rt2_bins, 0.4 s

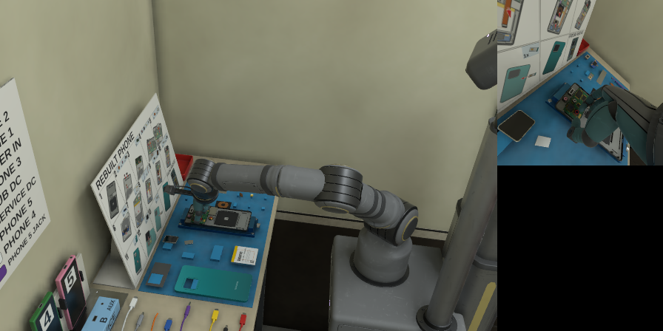R 532 -17 44, 13 15 -98, -1 -99 -16, 9, tips 15 26 90, 13 58 96, 6 37 62. Base. Camera 265 979 928, 12 -81 -57, -99 -16 3

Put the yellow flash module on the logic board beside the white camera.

0 124 123 128 125 129 128 236 128 127 127 129 124 126 128 128 128 128 128 128
